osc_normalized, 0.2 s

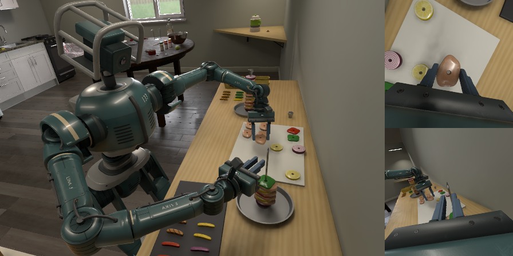R 536 104 228, 16 99 -3, 99 -16 -1, 14. L 409 438 93, 18 -30 -94, -86 -51 0, 51. Base. Camera 764 -464 704, -56 67 -50, 80 60 -9

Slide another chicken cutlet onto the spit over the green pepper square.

[-0.022, -0.138, 0.191, 0.000, 0.000, 0.000, 0.74, 0.076, -0.217, 0.189, 0.005, 0.000, 0.205, 0.10, 0.000, 0.000, 0.000]
